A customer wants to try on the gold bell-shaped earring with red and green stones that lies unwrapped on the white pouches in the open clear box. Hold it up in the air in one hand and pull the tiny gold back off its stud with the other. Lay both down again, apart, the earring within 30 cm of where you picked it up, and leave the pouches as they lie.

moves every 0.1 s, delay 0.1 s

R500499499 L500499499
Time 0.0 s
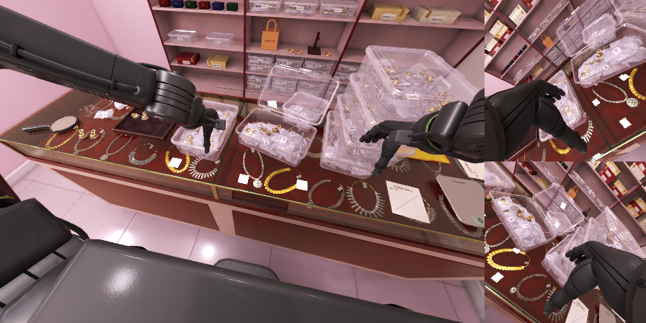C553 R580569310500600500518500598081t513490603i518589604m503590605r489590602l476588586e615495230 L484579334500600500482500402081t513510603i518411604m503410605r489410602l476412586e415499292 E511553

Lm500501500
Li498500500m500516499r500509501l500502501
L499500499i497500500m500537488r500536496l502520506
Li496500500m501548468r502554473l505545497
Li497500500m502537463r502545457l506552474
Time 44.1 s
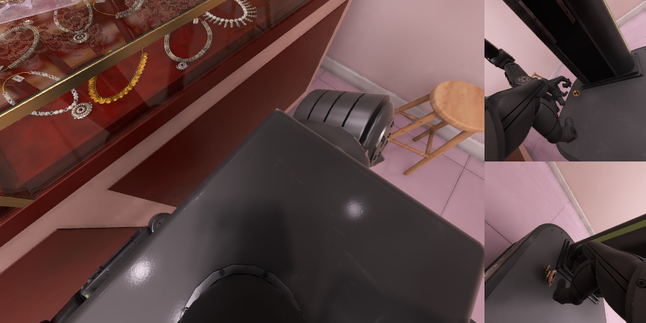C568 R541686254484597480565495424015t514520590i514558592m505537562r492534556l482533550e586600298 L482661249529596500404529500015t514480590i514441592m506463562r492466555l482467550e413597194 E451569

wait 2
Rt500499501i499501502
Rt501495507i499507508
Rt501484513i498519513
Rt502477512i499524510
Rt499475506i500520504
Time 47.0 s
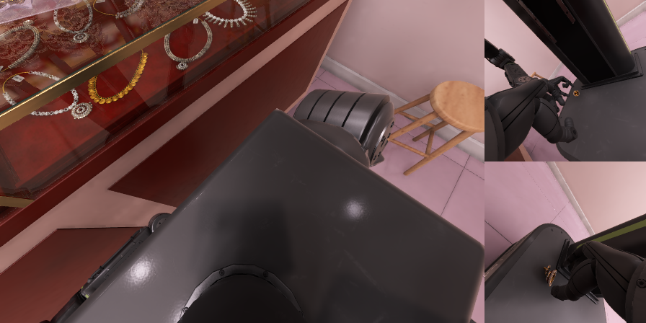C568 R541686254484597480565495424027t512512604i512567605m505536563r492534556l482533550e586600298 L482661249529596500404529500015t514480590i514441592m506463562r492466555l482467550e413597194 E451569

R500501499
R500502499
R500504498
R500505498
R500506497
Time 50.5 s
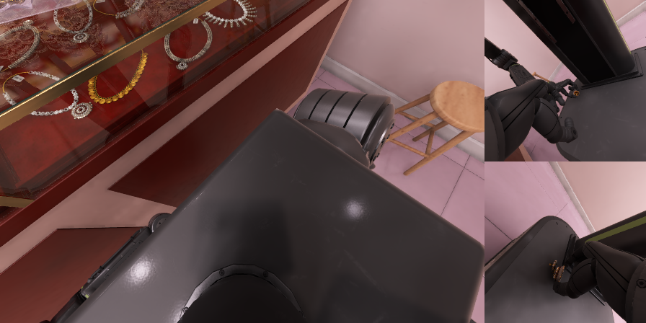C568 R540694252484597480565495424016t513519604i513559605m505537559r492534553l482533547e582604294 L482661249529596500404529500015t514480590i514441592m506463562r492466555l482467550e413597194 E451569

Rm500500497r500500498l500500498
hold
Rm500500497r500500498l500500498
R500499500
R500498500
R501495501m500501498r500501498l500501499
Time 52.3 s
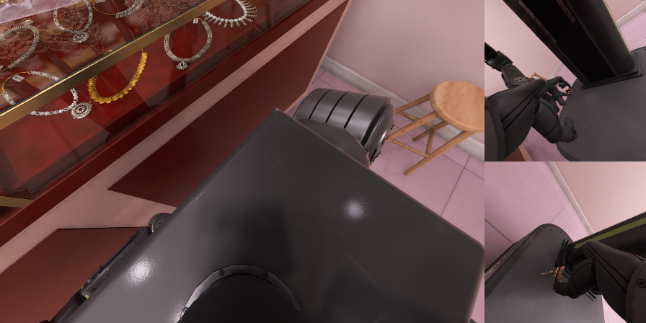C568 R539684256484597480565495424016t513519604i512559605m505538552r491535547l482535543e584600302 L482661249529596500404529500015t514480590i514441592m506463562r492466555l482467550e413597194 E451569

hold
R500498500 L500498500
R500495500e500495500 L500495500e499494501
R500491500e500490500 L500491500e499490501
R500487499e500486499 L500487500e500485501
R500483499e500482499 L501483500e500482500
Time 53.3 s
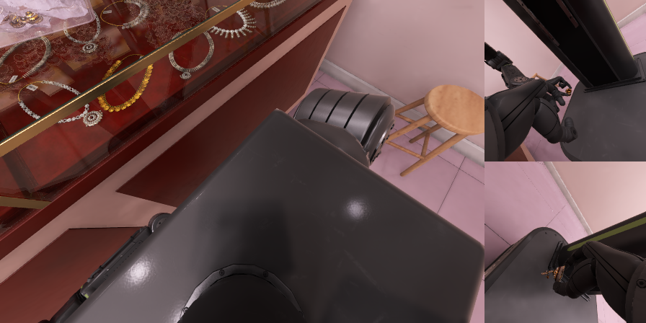C568 R539684256484597480565495424016t513519604i512559605m505538552r491535547l482535543e584600302 L482661249529596500404529500015t514480590i514441592m506463562r492466555l482467550e412597194 E451569

R500467500e502469502 L500467500e499470499
R500469500e501470501 L500468500e499470500
R500471500e500471500 L500471500e500471500
R500470500e501471500 L500470500e500471500
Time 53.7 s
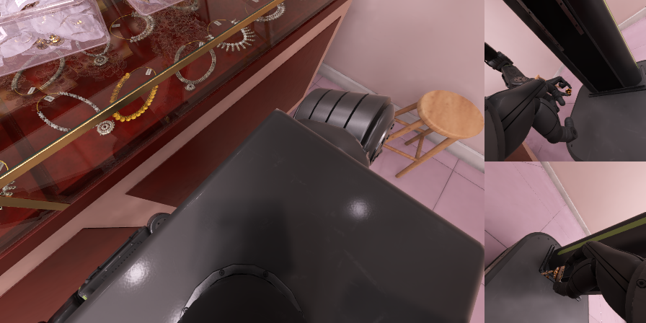C568 R539683256484597480565495424016t513519604i512559605m505538552r491535547l482535543e585599303 L482660249529596500404529500015t514480590i514441592m506463562r492466555l482467550e412596193 E451569

R500471500e501471500 L500471500e500472500
R500472499e500472500 L500472500e500472500
R500473499e500472500 L500473499e500472500
R500472499e500472501 L500472499e500472500
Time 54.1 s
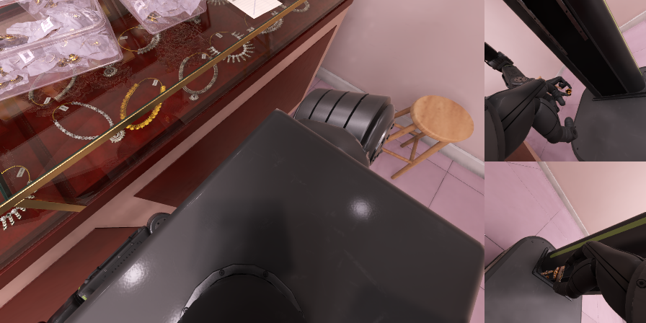C568 R539682256484597480565495424016t513519604i512559605m505538552r491535547l482535543e585599303 L482659249529596500404529500015t514480590i514441592m506463562r492466555l482467550e412596194 E451569

R500472500e501472500 L500472499e500472500
R500472500e500472500 L501472500e500473500
R500473500e500472500 L501473500e501473500
R500472500e500472500 L501472500e500472500
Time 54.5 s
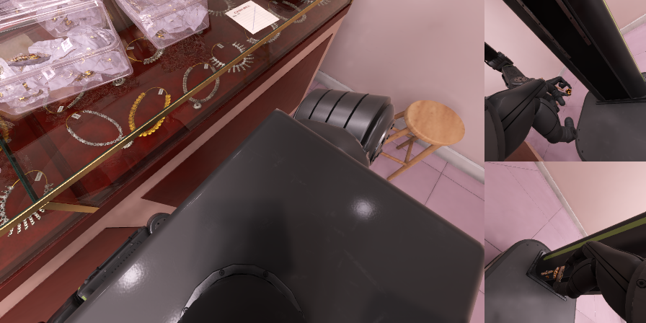C568 R539682256484597480565495424016t513519604i512559605m505538552r491535547l482535543e585599303 L482660249529596500404529500015t514480590i514441592m506463562r492466555l482467550e412596193 E451569

R500472500e500472500 L500472500e500472500
R500473500e500472500 L500473500e500472500
R500472499e501471500 L500472500e500472500
R500472499e500472500 L500472499e500472500
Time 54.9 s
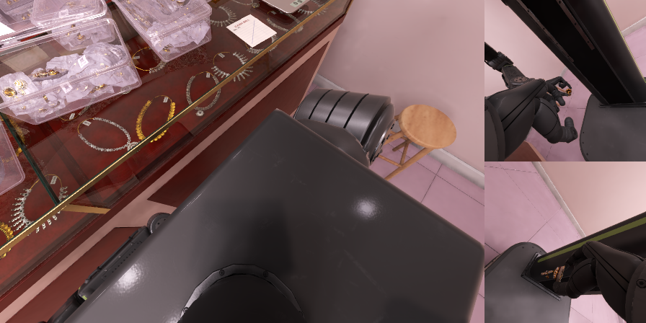C568 R539682256484597480565495424016t513519604i512559605m505538552r491535547l482535543e585599303 L482660249529596500404529500015t514480590i514441592m506463562r492466555l482467550e412596194 E451569

R501472499e501472500 L500472499e500472500
R501471500e501472501 L500471499e499472499
R500472500e501472501 L500472500e500473500
R500473500e500473500 L500473500e500473500
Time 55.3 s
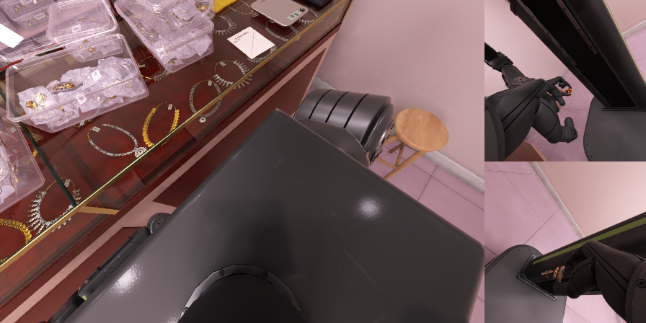C568 R540682256484597480565495424016t513519604i512559605m505538552r491535547l482535543e585599303 L482660249529596500404529500015t514480590i514441592m506463562r492466555l482467550e412596194 E451569

R500474500e500473499 L500474500e501473500
R500473500e500472500 L501473499e500473500
R500472499e500472500 L501472499e500472500
R500472499e500472500 L500472499e500472500
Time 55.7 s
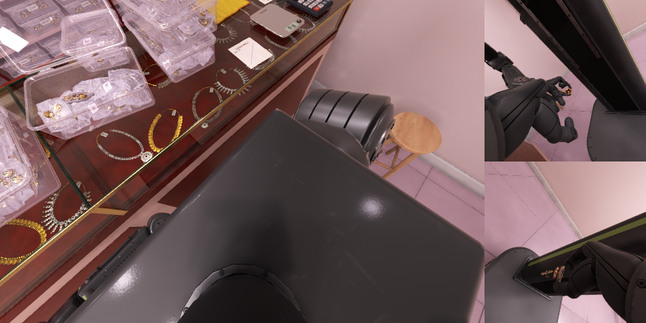C568 R540682256484597480565495424016t513519604i512559605m505538552r491535547l482535543e585599303 L482660249529596500404529500015t514480590i514441592m506463562r492466555l482467550e412596193 E451569

R500472499e500472500 L500472500e500472500
R500471500e501471500 L500471500e500472500
R500472500e500472500 L500472500e500472500
R500472500e500472500 L500472500e500472500
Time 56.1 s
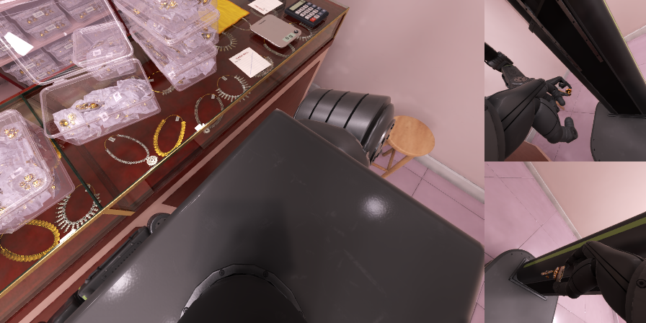C568 R539682256484597480565495424016t513519604i512559605m505538552r491535547l482535543e585599303 L482660249529596500404529500015t514480590i514441592m506463562r492466555l482467550e412596193 E451569

R500472500e500472500 L500472499e500472500
R500472499e500472500 L501472499e500472500
R501473499e500472500 L501472499e500472500
R501473499e500472500 L500472500e500472500
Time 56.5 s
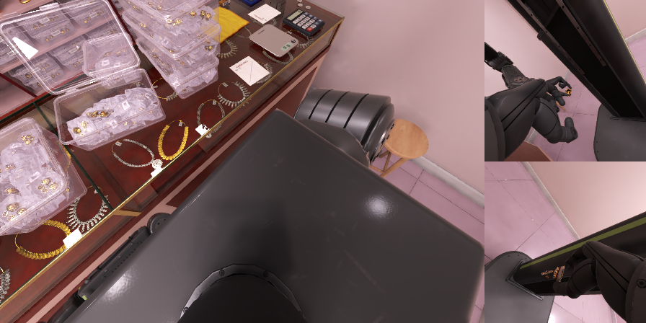C568 R539682256484597480565495424016t513519604i512559605m505538552r491535547l482535543e585599303 L482660249529596500404529500015t514480590i514441592m506463562r492466555l482467550e412596193 E451569

R500474500e500472500 L500474500e501473500
R500476500e499473499 L500476500e501473501
R500480500e499476498 L500480499e502476501
R500484500e499481499 L500484499e501481501
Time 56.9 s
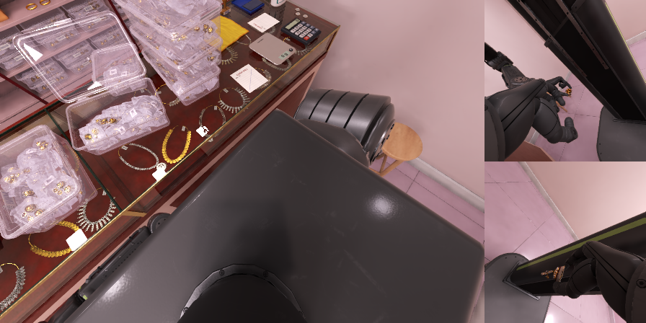C568 R539683256484597480565495424016t513519604i512559605m505538552r491535547l482535543e585599303 L482660249529596500404529500015t514480590i514441592m506463562r492466555l482467550e412596194 E451569

R500488500e500487499 L500489499e501488500
L501493500
hold
hold
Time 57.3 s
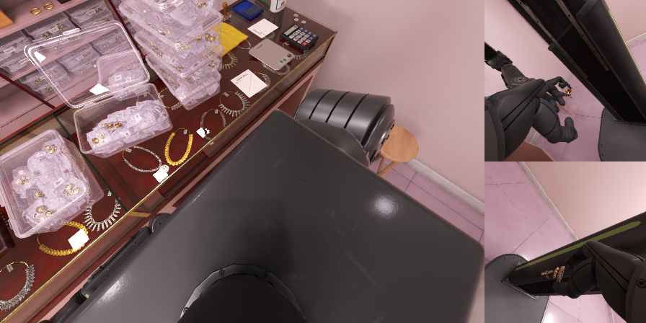C568 R539684256484597480565495424016t513519604i512559605m505538552r491535547l482535543e584600302 L482662249529596500404529500015t514480590i514441592m506463562r492466555l482467550e413597194 E451569

R501499499
hold
hold
hold
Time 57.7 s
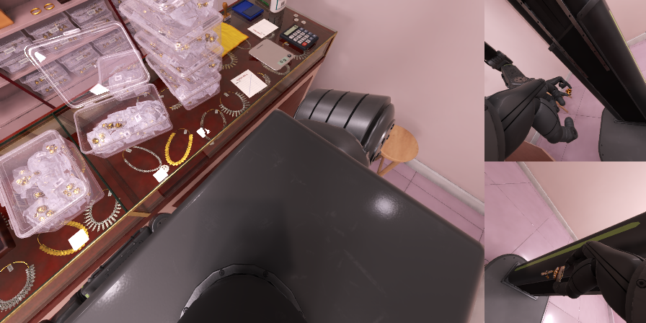C568 R540684256484597480565495424016t513519604i512559605m505538552r491535547l482535543e584600302 L482661249529596500404529500015t514480590i514441592m506463562r492466555l482467550e413597194 E451569

E505499
E525493
E556483
E591473
E619465
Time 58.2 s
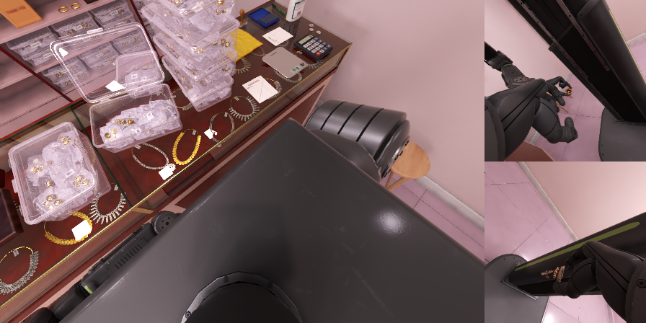C566 R541685251481597482555495417016t513519604i512559605m505538552r491535547l482535543e592600291 L483662251529596497405529512015t514480590i514441592m506463562r492466555l482467550e408597205 E458567

E632461
E629462
E609468
E576478
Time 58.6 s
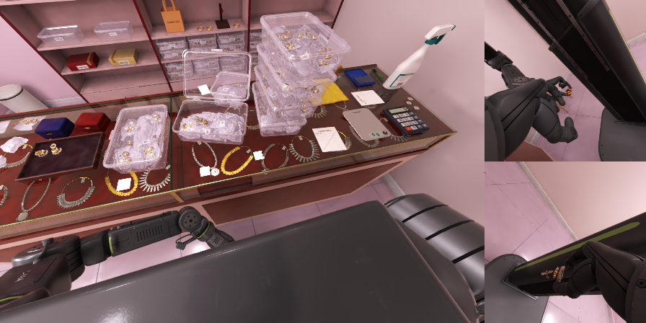C557 R544687228475597493506495400016t513519604i512559605m505538552r491535547l482535543e607602238 L493664257523596483424529558015t514480590i514441592m506463562r492466555l482467550e405599255 E488558

hold
Rt500512498r500501500
hold
hold
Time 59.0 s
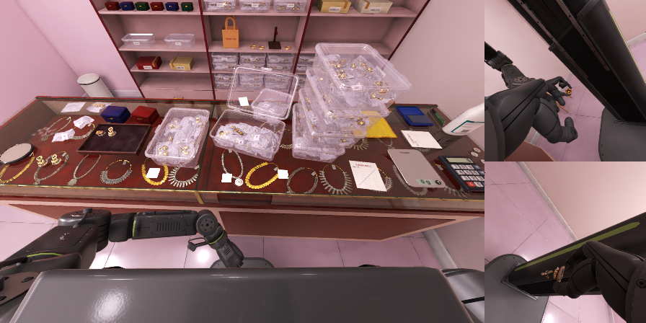C554 R542688220474597499487495401016t512519604i512559605m505538552r491536547l482535543e606603217 L498665258519596479437529572015t514480590i514441592m506463562r492466555l482467550e411600273 E500555

hold
hold
R499499500
R496497503500501501500 L498498501501501500500
R492493506500502502500 L497495503503502500500
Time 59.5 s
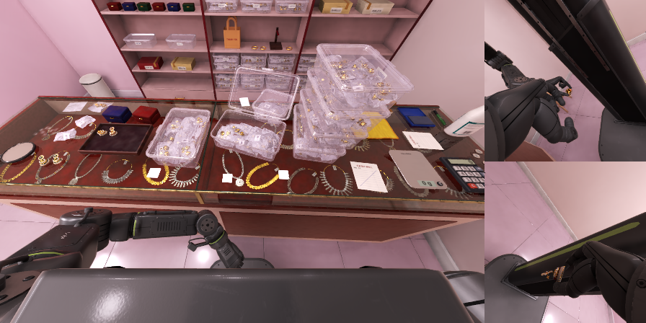C554 R541688220474597499486495401016t512519605i512559605m505538552r491536547l482535543e606603216 L498665258519596479437529572015t514480590i514441592m506463562r492466555l482467550e411600274 E500554

R486488512500505504500 L494491506506505499500
R480482518499507506500e504501513 L492488509509508499500
R475475526498510507500e504502516 L489483513512511498500
R472468533497513507500e505503522 L487478517515514498500
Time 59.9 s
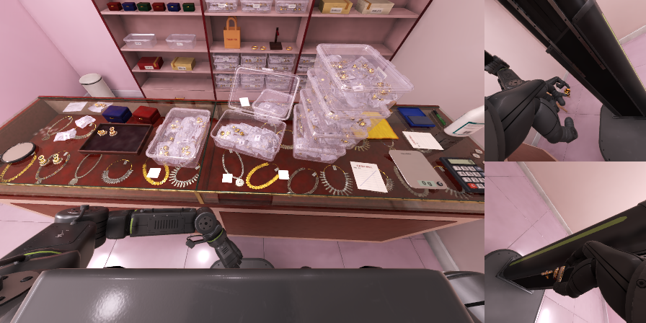C554 R537684224470595500481494402016t512519605i512559605m505538552r491536547l482535543e606604217 L496662261519597484441524577015t514480590i514441592m506463562r492466555l482467550e410599275 E500554

R471463539496516505500e504503523 L486474521517515497500
R473460544495518504500e505503528 L484471523518516497500
R478458548494519501500e506501533 L484469525518517496500
R483456551493520499500e508499538 L484467527518517496500
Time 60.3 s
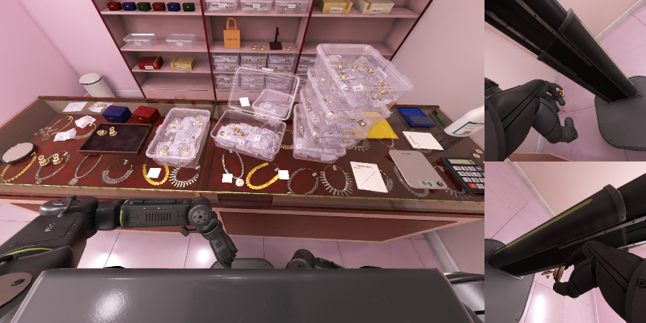C554 R527672237465594501465488407016t512519605i512559605m505538552r491536547l482535543e607604225 L491654268521598500456510589015t514480590i514441592m506463562r492466555l482467550e406592278 E500554

R487455552492520497500e507497537 L484466528519517496500
R490454552492520496500e508495540 L483465529519517497500
R493452552492520495500e508491542 L481464529519517497500
R495451551492520493500e508490543 L480464529518517497500
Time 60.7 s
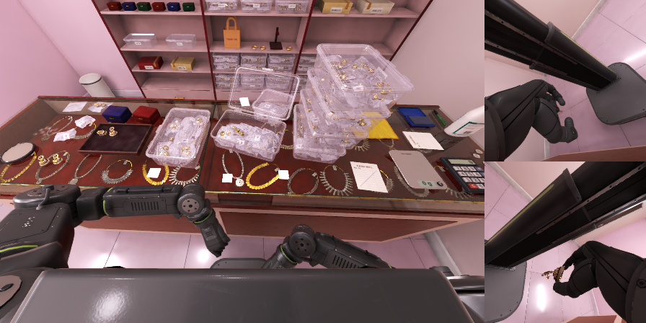C554 R523657254468595501445482419016t512519605i512559605m505538552r491536547l482535543e610604237 L486643278527595516474492596015t514480590i514441592m506463562r492466555l482467550e401584281 E500554

R496450550492521492500e507487544 L479463529518517497500
R497449549492521492500e506485544 L479464529519517498500
R498448548493521492500e506481546 L478464529519517498500e483464499
R497447547493521492500e503481544 L477465529520516499500e483463496
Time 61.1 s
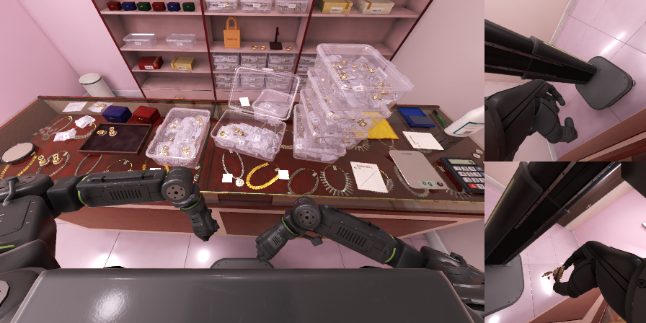C554 R522641270477597498426481435016t512519605i512559605m505538552r491536547l482535543e612600251 L480631288534589529492472596015t514480590i514441592m506463562r492466555l482467550e396574281 E500554

R497448545493522491500e502478545 L477466530520516499500
R495448544494522491500t502512497e500475546 L478466530520515499500
R493449543495523492500e498474545 L479467530520515499500
R490450543495523493500e495472544 L480468530520515499500
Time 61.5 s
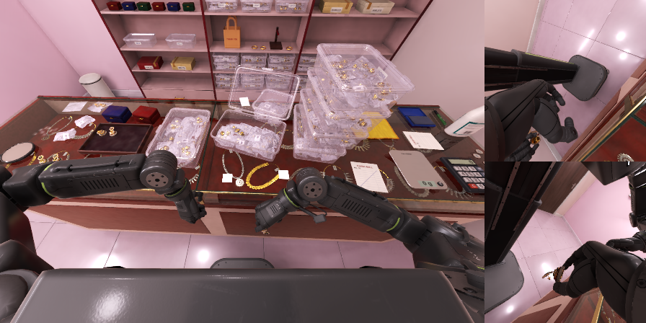C554 R521624285486599496411485456016t512519605i512559605m505538552r491536547l482535543e613593265 L473619298542581541508451587015t514480590i514441592m506463562r492466555l482467550e390563279 E500554

R487452543496523494500e491473543 L482469531521514499500
R484453544496523495500e488471543 L484470531522514499500
R481456545497524496500e484472542 L486472532522513499500
R478459546498524497500e480474540 L489473532522513499500
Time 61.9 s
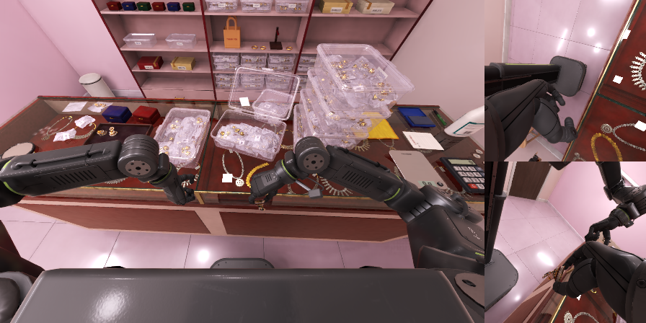C554 R517609299492599493402491481016t513519604i512559605m505538552r491536547l482535543e611585280 L467609309550569552520432571015t514480590i514441592m506463562r492466555l482467550e386557273 E500554

R475462548499524497500e479472539 L493475533522512498500
R473465550500524498500e475474537 L496476533523512498500
R472470552500523499500e471478534 L500478533523512498500
R472475552501522500500 L503480533523511499500
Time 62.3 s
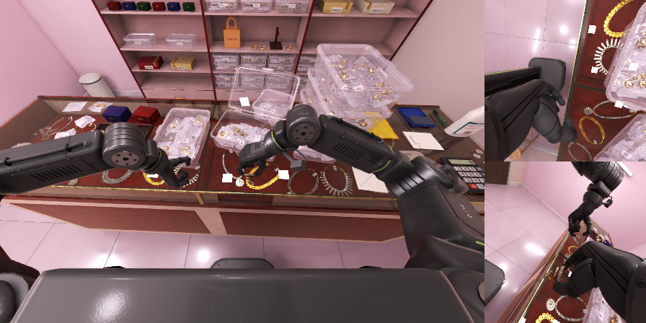C554 R509597315493600493400494508016t513519604i512559605m505538552r491536547l482535543e604575293 L465601320559555559527417549015t514480590i514441592m506463562r492466555l482467550e383554269 E500554

R474481551501520500500 L507482532523511499500
R477486550502519500500 L510485532524510499500
R481492548503517500500 L514487531524510499500
R485497546503515500500 L516490530524510499500
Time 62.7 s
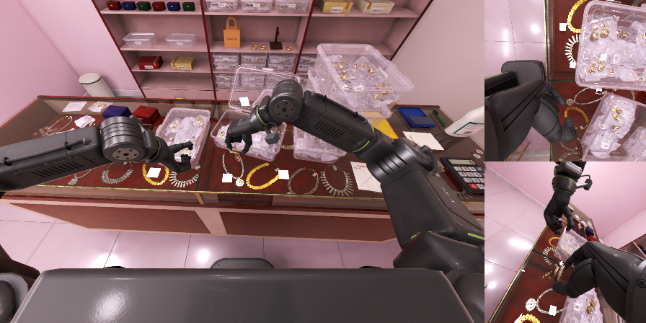C554 R501590332493600495405494530016t513519604i512559605m505538552r491536547l482535543e594571302 L467595331568538563531408522015t514480590i514441592m506463562r492466555l482467550e384553269 E500554

R489502544503513499500 L519492528524510499500
R491505542503512499500 L520496526523510500500
R492506540503511499500 L522500524523509501500
R493506539503510499500 L523504521523509502500
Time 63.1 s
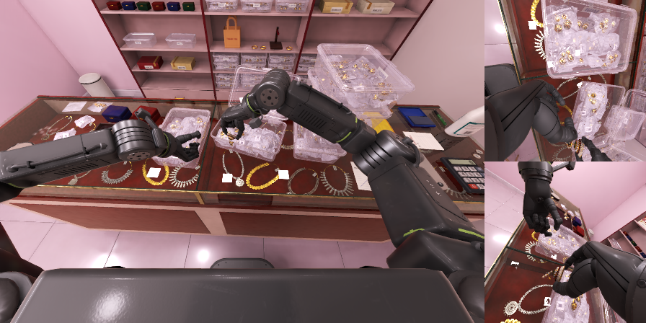C554 R496590347493600498410494544016t513519604i512559605m505538552r491536547l482535543e586569306 L473592341575521563532405494015t514480590i514441592m506463562r492466555l482467550e386556272 E500554

R494505534503509499500 L524508517524509503500
R495505528503508499500 L524511514524509504500
R496504521502506499500 L524514512523509505500
R498503514502504500500 L524515510522508505500
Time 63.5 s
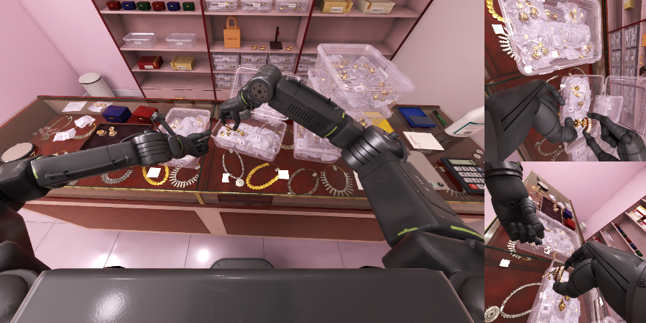C554 R494592358494600501415494552016t513519604i512559605m505538552r491536547l482535543e580568308 L480594347581508558533412466015t514480590i514441592m506463562r492466555l482467550e389562277 E500554

R499502508 L522514508519507505500e514519512
R500501503501501500500 L519512506516506504500e513512512
R501500500 L514509504512504503500
L510506503508503502500
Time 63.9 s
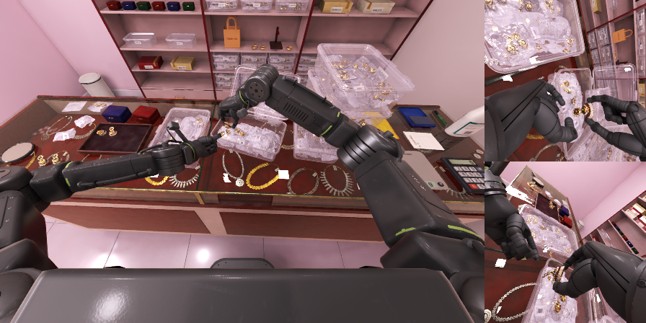C554 R493593361494600503416494554016t513519604i512559605m505538552r491536547l482535543e577568309 L487598350585501553534423446015t514480590i514441592m506463562r492466555l482467550e394568280 E500554

L506504501505502501500
hold
hold
hold
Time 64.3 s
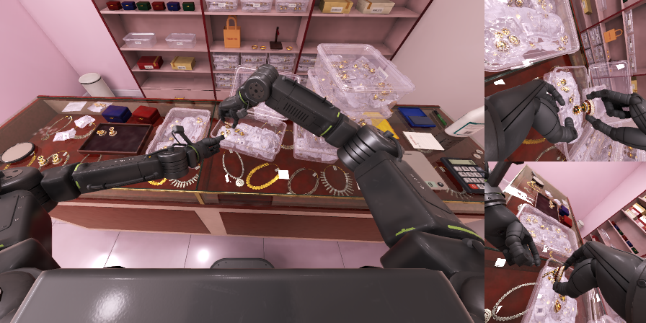C554 R493593361494600503416494554016t513519604i512559605m505538552r491536547l482535543e577568309 L489599351586499551534427440015t514480590i514441592m506463562r492466555l482467550e395570282 E500554

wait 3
R501499498 L501498498
Rt500512497
R502499498
L501499499
hold
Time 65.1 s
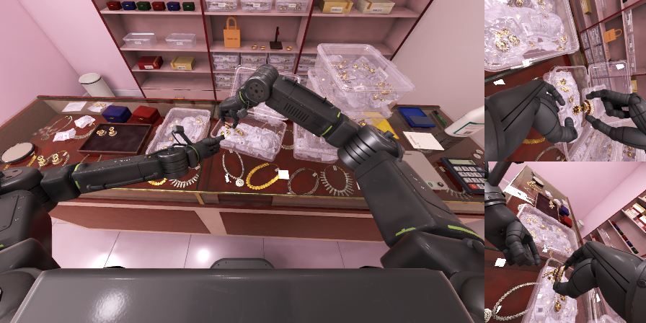C554 R494593361494600503416494554016t512519604i512559605m505538552r491536547l482535543e577568309 L489599351586499551534427441015t514480590i514441592m506463562r492466555l482467550e395570282 E500554

hold
L502499501502500502500i500501500
L503499504505500504500t501499500
L505499508509501507500e507500509
L506499510512501509500t500499500e509498512
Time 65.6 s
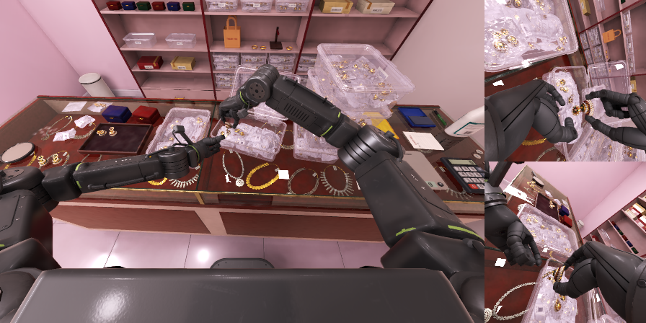C554 R494593361494600503416494554016t512519604i512559605m505538552r491536547l482535543e578568309 L489599351586499551535429439015t514480590i514442592m506463562r492466555l482467550e396570282 E500554

L507499510512501509500e510499512
L507499509509501507500e509500510
L507499506506500504500e508499509
L507499504e507497509
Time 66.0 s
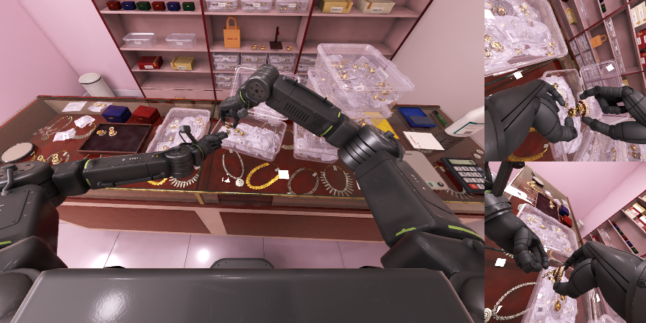C554 R494592361494600503416494554016t512519604i512559605m505538552r491536547l482535543e577568309 L491599355587501550540440431014t514479590i514442592m506463562r492466555l482467550e398570285 E500554

L507499502e506495509
L505499502e505495508
hold
hold
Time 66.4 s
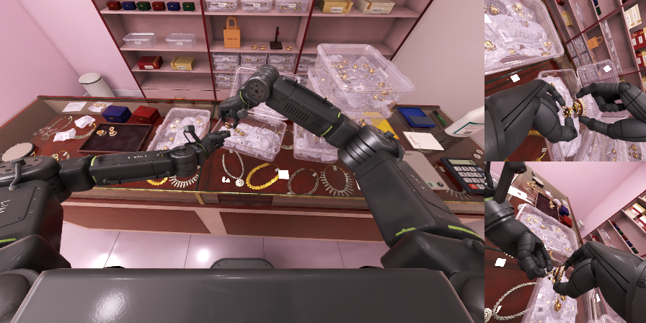C554 R494593361494600503416494554016t512519604i512559605m505538552r491536547l482535543e577568309 L493599356587501550541443429014t514479590i514442592m506463562r492466555l482467550e400569288 E500554

L501499499
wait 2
Lt500496500i500505500
hold
Li501505500
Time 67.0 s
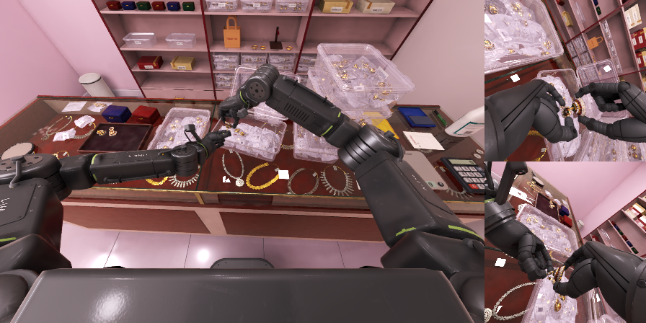C554 R494592361494600503416494554016t512519604i512559605m505538552r491536547l482535543e577568309 L493598357587501550541443429013t514478590i514443592m506463562r492466555l482467550e401568289 E500554

Lt501497500i501505500
Lt500502500i500501500
Lt500498498i500504497m500500499r500500499l501500499
Lt500494496i501507495m500500497r500500497l501500498
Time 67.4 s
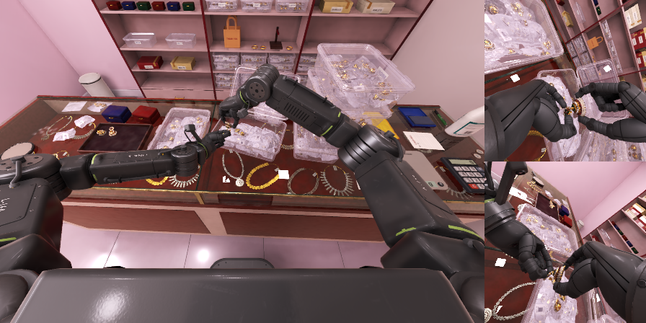C554 R494592361494600503416494554016t512519604i512559605m505538552r491536547l482535543e577568309 L493598357587501550541443429008t514476591i515447593m506463562r492466555l482467550e401568289 E500554

Lt501491496i502509495
Lm500500497l501500498
Lt501492497i502509496m500500497r500500498l500500498
Lt501495498i501506498r500500498
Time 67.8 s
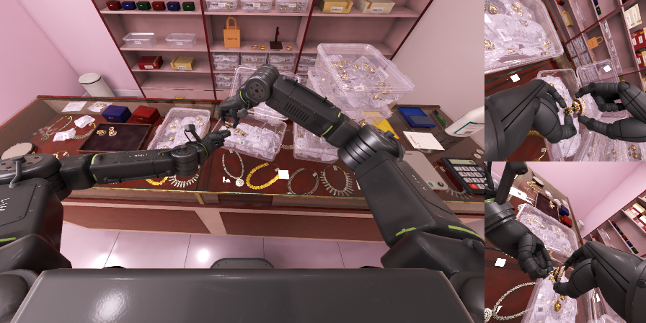C554 R494592361494600503416494554016t512519604i512559605m505538552r491536547l482535543e577568309 L493598357587501550541443429008t514476590i515448591m506463559r492466553l482467548e401568289 E500554

Lt500495498m500500497r500500498l500500498
Lr500500498
Lm500500498r500500498l500499498
Lm500500498r500500498
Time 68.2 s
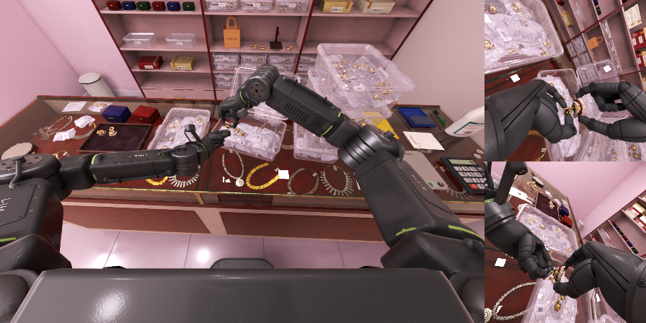C554 R494592361494600503416494554016t512519604i512559605m505538552r491536547l482535543e577568309 L493598357587501550541443429008t515476591i515448592m506463556r492467551l482467546e401568289 E500554

Rt502512497
Rt501508499i501494500m500500501 Lm500500498r500499498l500499498
Rt501496502i500508502m500499503r500500501
Rt501484502i500519501m500500505r500498502l500500501
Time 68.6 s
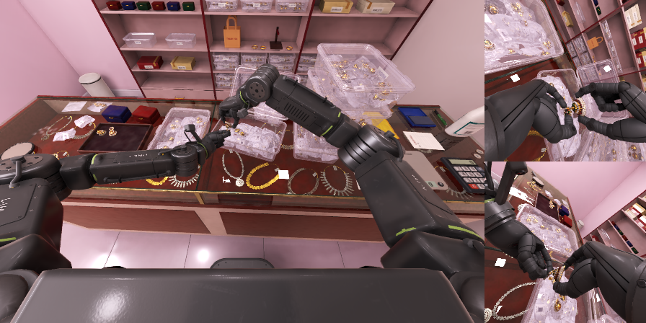C554 R494592361494600503416494554017t512520604i512560606m505538553r491536547l482535543e577568309 L493598357587501550541443429008t514476591i515448592m506463554r492466548l482465543e401568289 E500554

Rt500474500i500528498m500500505r500499504l501498504
Rt500476498m500500505r500498506l500499504 Lm500499499r500499500
Rt500483497m500500505r500499505l501498506
Ri501504499m500499504r500499504
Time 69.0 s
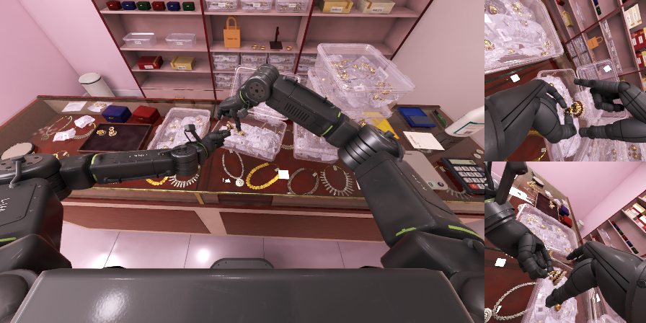C554 R494592361494600503416494554054t513495605i512586605m505537559r491534552l482534546e577568309 L493598357587501550541443429008t514476591i515448592m506462553r492465547l482465543e401568289 E500554

hold
Rm500500501 Lr499499499
Rr500500501 Lt500496498i500505498m500500501
Rt500507501i500497501 Lr500499500
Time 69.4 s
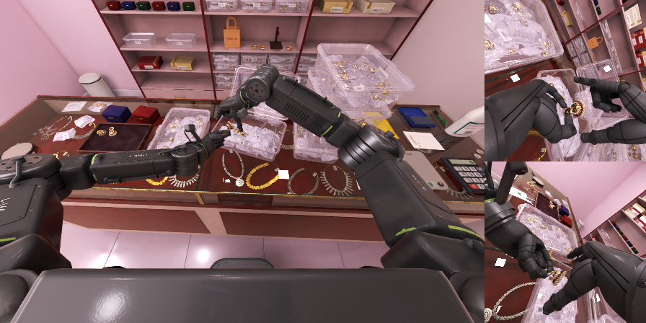C554 R494592361494600503416494554061t513490603i513589604m505536562r491533555l482533550e577568309 L493598357587501550541443429008t514476591i515448592m506462552r492464547l482465543e401568289 E500554

R501496499t500510499i500492501 Ll500500501
R503493500t500514494i500489497 Lr500500501
R505486502t500513488i500488492
R507481503500501500500t500511488i500488487
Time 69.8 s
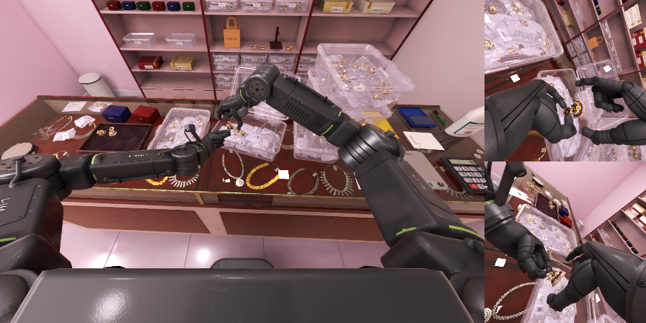C554 R494591361494600503416494554043t513502601i513578604m505537562r491533555l482533550e577567309 L493598357587501550541443429008t514476591i515448592m506462553r492464548l481465543e401568289 E500554

R506479503498503501500t500510492i500490490 L500499498499501499500
R504479501495505503500t500510496i500490494 L499499498497501497500
R501483498492508505500t501509498i501491498e498491503 L497498497494502494500
R497486496488511507500t501512499i501490499e497494502 L495497496491503492500
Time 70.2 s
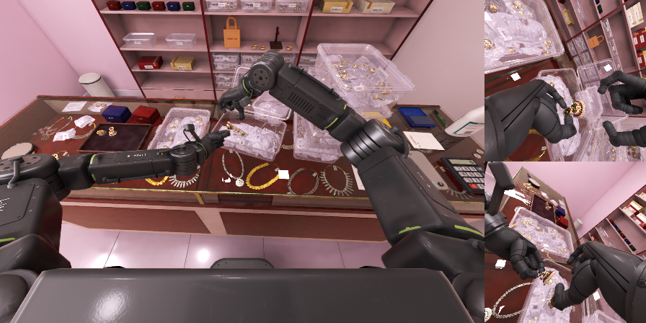C554 R496585362493600500418494558023t513515591i513565592m505537562r491533555l482533550e578565310 L493598357587500549540441430008t514476591i515448592m506462553r491464548l481465544e400568288 E500554

R494489494486513508500t501508500i501488500e498492502 L493496495488504489500
R492491493484515509500i501495500e498489503 L492495495485505487500
R492491493484515509500t500503500i500495500 L492495494484506486500
R493492493484516509500t500499500i500499499 L491494495483506485500
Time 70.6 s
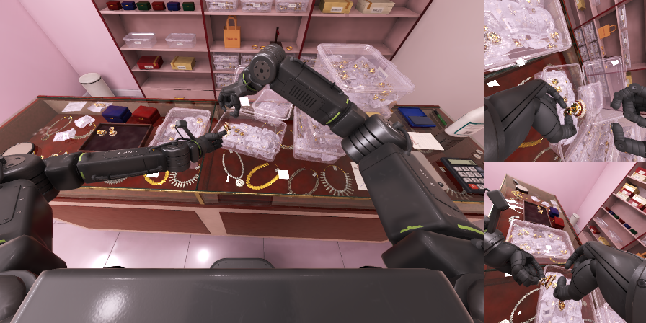C554 R493582360483598486428497569009t514524591i515554592m505537562r491533555l482533550e577562310 L491597355589496546529427438008t514476591i515448592m506462553r491464548l481465544e397565286 E500554

R493492493484516509500t500497499i501495498m500500499r500501499l500500499 L491494494484506485500
R492492492484516509500t500499500i500498500m499500500r500501500l500500501 L491494495484506485500i501505497
R492492492484515509500t500502500i500501501m500500501 L491495494484506485500
R492492492484515509500t500503499i500499500m500499500l501500500e499497501 L492495494483506485500
